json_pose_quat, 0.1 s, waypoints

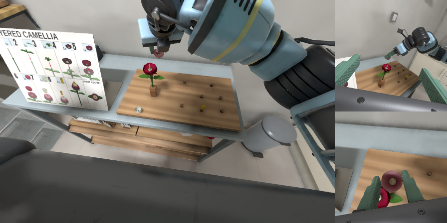R 602 93 230, 57 21 -79, 35 -94 0, 39. L 395 368 367, 64 -77 -7, -76 -64 7, 110. Base. Camera 209 9 447, 53 7 -85, 13 -99 0
{"right": {"position": [0.602, 0.093, 0.230], "rotation": [0.058, -0.932, -0.168, -0.316], "gripper": 0.039}, "left": {"position": [0.395, 0.368, 0.367], "rotation": [0.310, 0.673, -0.286, 0.608], "gripper": 0.110}, "base": [0.000, 0.000, 0.000]}

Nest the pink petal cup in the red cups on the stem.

{"right": {"position": [0.597, 0.105, 0.232], "rotation": [0.059, -0.932, -0.168, -0.316], "gripper": 0.037}, "left": {"position": [0.396, 0.367, 0.367]}}
